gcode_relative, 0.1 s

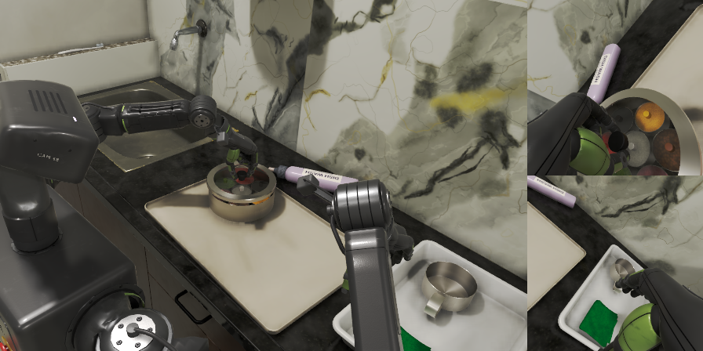R 406 -348 238, 0 0 -100, 100 0 0, 96, tips 15 -12 123, 21 106 124, 4 106 125, -13 107 122, -28 104 102. L 602 143 102, -1 -1 -100, -91 42 0, 12, tips 15 -27 124, 16 -64 125, 7 -45 63, -10 -43 56, -22 -42 51. Base. Camera -123 -557 768, 63 54 -55, 68 -73 6

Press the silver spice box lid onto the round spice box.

T2 G91 G1 X0.6 Y-0.1 Z-1.8 A0.0 B0.0 C0.0 S0.0
